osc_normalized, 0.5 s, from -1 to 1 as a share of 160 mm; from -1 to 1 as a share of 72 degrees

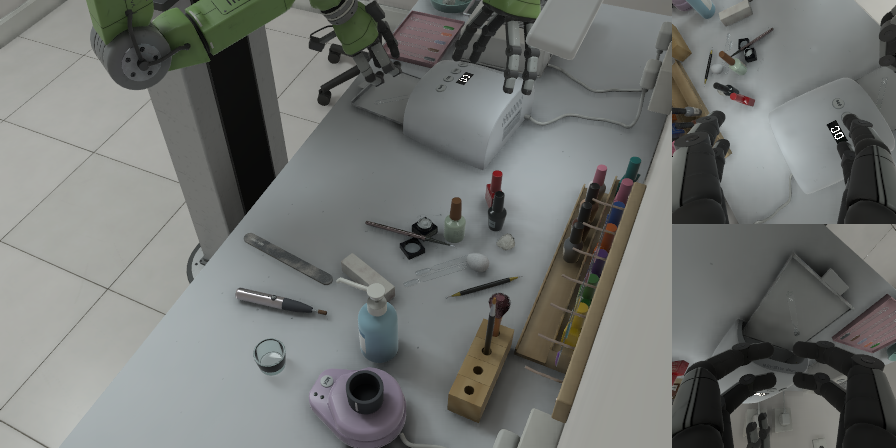R 276 37 849, 41 31 -86, -49 87 8, 18, tips 18 -17 131, 18 17 131, -18 17 130, -18 -16 130. L 470 12 915, -10 -42 -90, -79 59 -19, 126, tips 18 74 147, 18 -74 147, -18 -74 147, -18 74 147. Camera 745 -928 1619, -37 56 -74, 88 47 -8

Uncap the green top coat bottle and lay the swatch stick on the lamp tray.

[0.113, -0.558, 0.155, 0.136, 0.171, -0.524, 0.71, 0.000, 0.000, 0.000, 0.000, 0.000, 0.000, 0.000, 0.000, 0.000, 0.000, 0.000, 0.000, 0.000, 0.000, 0.000, 0.000, 0.000, 0.000, -1.00, 0.000, 0.000, 0.000, 0.000, 0.000, 0.000, 0.000, 0.000, 0.000, 0.000, 0.000, 0.000]
